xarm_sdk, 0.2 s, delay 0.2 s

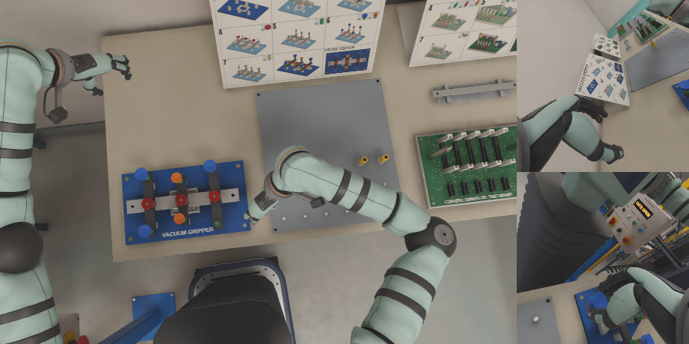R 373 -139 119, -1 0 -100, -46 89 0, 21, tips 13 22 104, 21 56 105, 4 56 105. L 662 122 296, 0 0 -100, -49 87 0, 50, tips 13 -8 105, 20 -71 106, 5 -71 106. Base. Camera 308 -125 1042, 17 -2 -99, -15 -99 0
right.set_servo_cartesian([372.8, -139.2, 118.9, -180.0, -0.5, -152.5])
right.set_gripper_position(227)
right.move_thumb(13.0, 22.0, 104.0)
right.move_index(20.6, 55.7, 105.1)
right.move_middle(4.5, 56.4, 104.8)
left.set_servo_cartesian([662.0, 121.9, 295.8, -180.0, 0.2, -150.7])
left.set_gripper_position(527)
left.move_thumb(12.6, -8.1, 104.6)
left.move_index(20.3, -70.6, 105.5)
left.move_middle(5.4, -70.7, 105.6)
base.move(0.0, 0.0, 0.0)

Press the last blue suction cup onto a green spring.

right.set_servo_cartesian([363.3, -51.0, 124.2, -180.2, 0.1, -139.1])
right.set_gripper_position(73)
right.move_thumb(15.8, 49.6, 93.1)
right.move_index(18.0, 40.4, 100.1)
right.move_middle(4.3, 42.2, 98.9)
left.set_servo_cartesian([662.1, 122.5, 295.7, -180.0, 0.2, -150.7])
left.move_thumb(12.7, -7.8, 104.6)
left.move_index(20.3, -71.2, 105.5)
left.move_middle(5.4, -71.2, 105.7)
